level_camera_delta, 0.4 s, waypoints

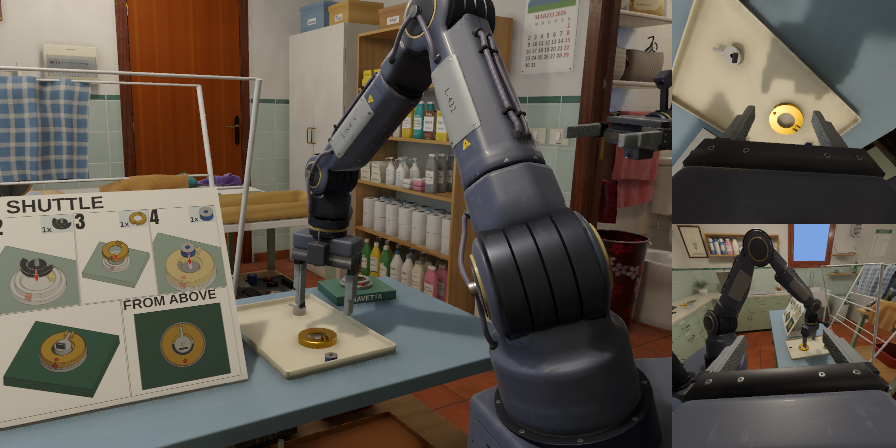R 431 33 934, -94 7 -34, -35 -7 93, 110. L -16 323 924, -5 100 3, 91 5 -41, 82. Base. Camera 385, 0 20 98, 100 -1 0

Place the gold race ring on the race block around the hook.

R500500500500500500500 L491520468494489495500 B500500500
